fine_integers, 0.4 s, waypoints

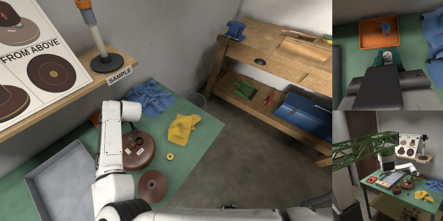R 945 93 67, 63 13 -76, 21 -98 0, 26. Base. Head -40 53. Camera 499 148 631, 46 -38 -80, -64 -77 0
94535,9298,6676,-28731,-3005,-10504,2641,0,0,0,-6987,9312

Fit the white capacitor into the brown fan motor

86970,4814,8813,-26038,-8996,-9520,1455,8,-8,0,-6984,9313
